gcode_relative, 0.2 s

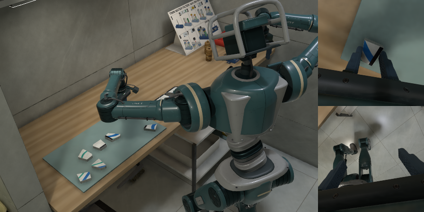R 293 -253 265, 0 0 -100, 0 -100 0, 110. L 504 371 34, 0 0 -100, -64 77 0, 36. Base. Camera -832 646 1033, 76 -27 -59, -37 -93 -6

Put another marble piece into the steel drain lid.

T2 G91 G1 X1.3 Y-9.5 Z14.0 A0.0 B0.0 C4.0 S29.8
